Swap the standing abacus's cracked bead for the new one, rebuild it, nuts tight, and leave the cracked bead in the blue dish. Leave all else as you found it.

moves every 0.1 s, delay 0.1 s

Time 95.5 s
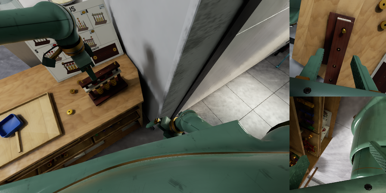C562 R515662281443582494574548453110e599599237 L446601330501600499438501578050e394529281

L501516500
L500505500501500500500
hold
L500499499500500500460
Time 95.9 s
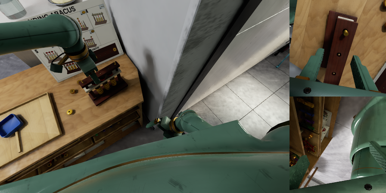C562 R515662281443582494574548453110e599599237 L447607330500600500438500578050e395533282

L500499499500500500460
L500500500500500500462
hold
hold
hold
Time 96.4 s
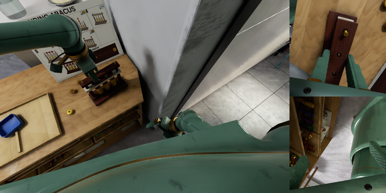C562 R515662281443582494574548453110e599599238 L447607330501600500438501578029e395533282

L500491500
L500483499
L501478499
L502480497
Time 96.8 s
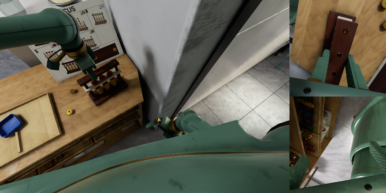C562 R515662281443582494574548453110e599599237 L447603330501600500438501578029e395531282

L506486493
L510493487
L516498480
L519499476
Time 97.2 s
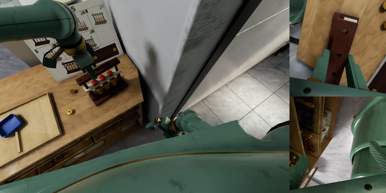C562 R515662281443582494574548453110e599599237 L450598326500600500438500578029e395527282

L519499477e505492503
L515499481
L508499489
hold
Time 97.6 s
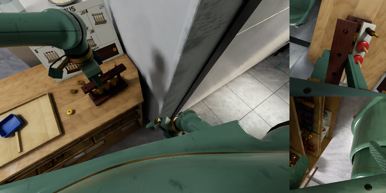C562 R515662281443582494574548453110e599599238 L456598318500600500438500578029e396524282

hold
hold
L503509495
L506519490
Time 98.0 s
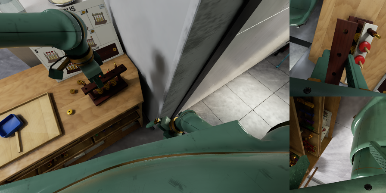C562 R515662281443582494574548453110e599599237 L457598317500600500438501578029e396524282

L508531486
L508539486
L506545489
L503548494
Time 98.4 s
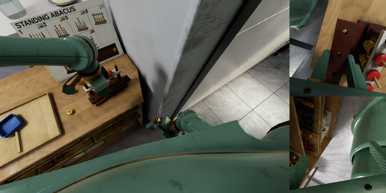C562 R515662281443582494574548453110e599599237 L460612312500600499438501578029e397531284

L501550497
L500547499501500500500
L500541499
L500533500
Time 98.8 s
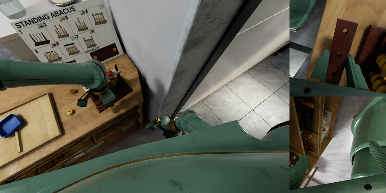C562 R515662281443582494574548453110e599599237 L460632311500600499438501578029e400545284

L500524500
L500518500
L499512499
L499508500
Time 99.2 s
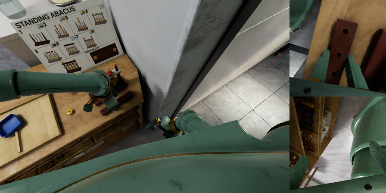C562 R515662281443582494574548453110e599599237 L460642311500600500438500578029e402553283

hold
hold
hold
L500503500500500500521
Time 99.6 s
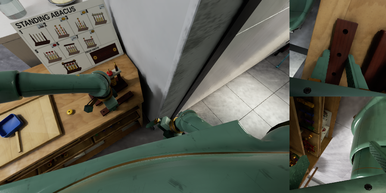C562 R515662281443582494574548453110e599599238 L460643311500600500438500578029e402554283

hold
hold
hold
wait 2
L500491500
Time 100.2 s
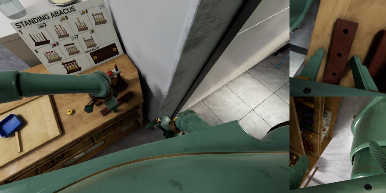C562 R515662281443582494574548453110e599599238 L460643311500600500438500578050e402554283

L499478500
L500464500
L499456501
L500451502
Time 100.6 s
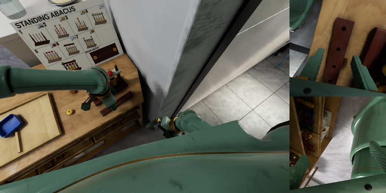C562 R515662281443582494574548453110e599599237 L460635311500600500438500578050e400549283

L499448502
L499448501
L499449501
L498452503
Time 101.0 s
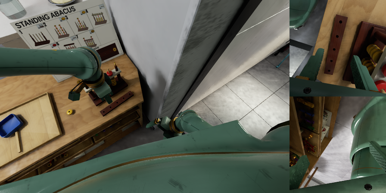C562 R515662281443582494574548453110e599599237 L460615312500600501438500578050e397535284

L496459505
L489467511
L481477518
L475488526
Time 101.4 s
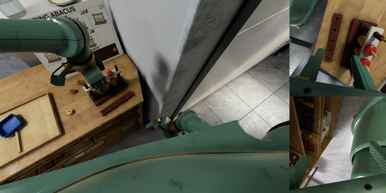C562 R515662281443582494574548453110e599599238 L457597314500600500438500578050e395524282

L473497530
L476503528
L482505521
L490503512
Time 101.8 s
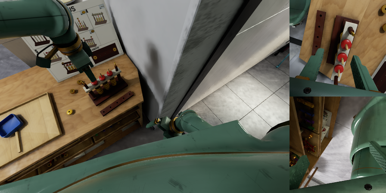C562 R515662281443582494574548453110e599599237 L447595326500600500438501578050e393524280

hold
L500500500
hold
L501502500
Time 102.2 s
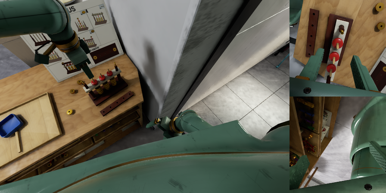C562 R515662281443582494574548453110e599599237 L445596329500600500438500578050e393526280

L503509502
L506518504
L506524504
L503526502
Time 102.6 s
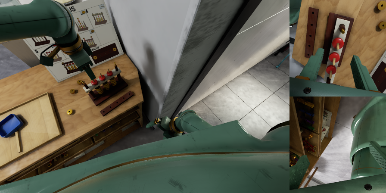C562 R515662281443582494574548453110e599599238 L446600330500600500438500578050e394528282

L501527500
L500527500
L500526500
L500522499
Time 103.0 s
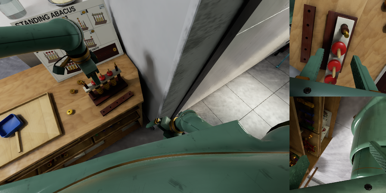C562 R515662281443582494574548453110e599599238 L447611330500600500438500578050e396535283

L500513499
hold
hold
L500500499500501500460
